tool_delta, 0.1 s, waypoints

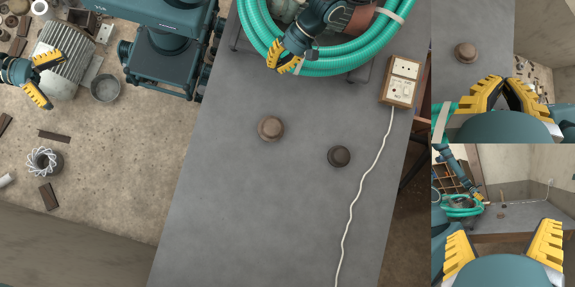R -377 807 256, 97 7 -21, -21 -4 -98, 87. L 164 897 331, -53 68 -51, -85 -43 30, 0. Camera 1112, 0 99 13, 100 0 0

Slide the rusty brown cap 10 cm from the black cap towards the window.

R500500500 L508487553511463485501
